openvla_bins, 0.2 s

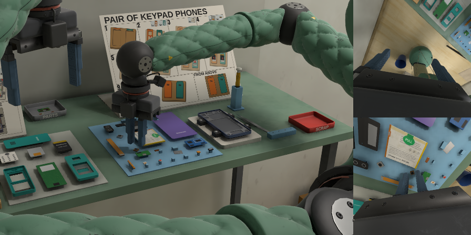R -100 56 1276, -2 91 41, 89 21 -41, 20. L -213 -49 837, -2 91 41, 64 -30 71, 110. Camera 604, 3 -91 -41

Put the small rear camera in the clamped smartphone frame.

129 132 130 127 125 127 46 128 128 128 128 128 128 255
